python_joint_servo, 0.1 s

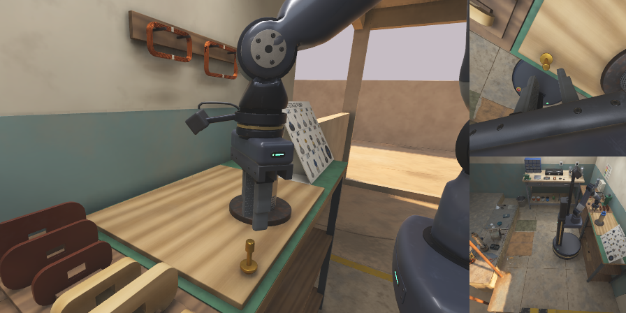R joints -32 26 103 0 51 162, 376 199 109, 0 -1 -100, 76 -65 0, 31. Torso joints 492. Base. Camera 237 497 281, 50 -83 -25, -85 -52 4
arm.servo_j([-0.561, 0.452, 1.799, -0.003, 0.897, 2.835])
arm.gripper.move(0.031)
torso.move(0.492)
base.move(0.000, 0.000, 0.000)

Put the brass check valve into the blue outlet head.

arm.servo_j([-0.564, 0.486, 1.814, 0.002, 0.844, 2.835])
